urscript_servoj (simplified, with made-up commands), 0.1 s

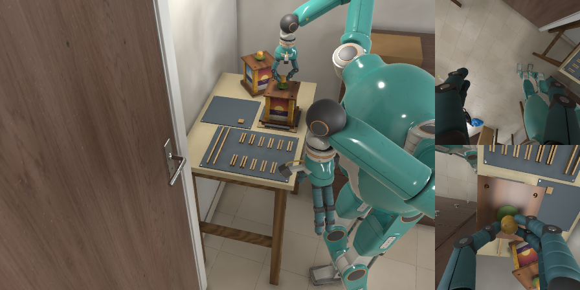R joints 77 145 -81 137 -70 66 -158, 197 -475 207, 4 1 -100, 97 -25 4, 18, tips 0 -17 145, 12 19 146, -12 17 146. L joints 110 90 -61 98 -65 115 -49, 398 351 417, 0 -1 -100, 0 -100 1, 126, tips 0 75 145, 12 -74 147, -12 -74 147. Torso joints 465. Base. Camera 671 896 1111, -10 -74 -66, -98 17 -5
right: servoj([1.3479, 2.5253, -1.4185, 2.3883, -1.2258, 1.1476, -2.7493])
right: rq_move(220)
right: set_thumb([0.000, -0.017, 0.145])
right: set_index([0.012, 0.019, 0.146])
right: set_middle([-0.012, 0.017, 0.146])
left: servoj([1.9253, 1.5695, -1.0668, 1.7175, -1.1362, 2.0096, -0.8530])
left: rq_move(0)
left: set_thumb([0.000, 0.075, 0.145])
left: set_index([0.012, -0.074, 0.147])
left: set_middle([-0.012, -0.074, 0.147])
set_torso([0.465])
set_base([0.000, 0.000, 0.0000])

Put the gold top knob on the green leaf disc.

right: servoj([1.3627, 2.5155, -1.4340, 2.4003, -1.2435, 1.1454, -2.7272])
right: rq_move(249)
right: set_thumb([0.000, -0.008, 0.142])
right: set_index([0.012, 0.011, 0.144])
right: set_middle([-0.012, 0.010, 0.144])
left: servoj([1.9241, 1.5687, -1.0675, 1.7170, -1.1366, 2.0088, -0.8535])
set_base([0.000, 0.000, -0.0001])
